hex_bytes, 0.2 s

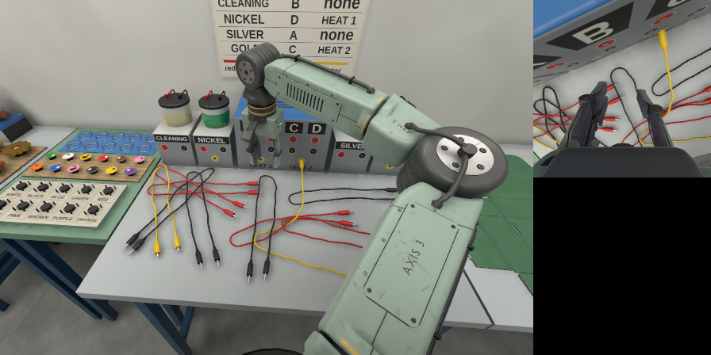R -2 399 527, 5 99 10, 90 0 -43, 48. Base. Camera 1300, 0 66 75, 100 0 0

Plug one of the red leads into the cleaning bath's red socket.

77D6EB8087E67E5B4A98E800800800
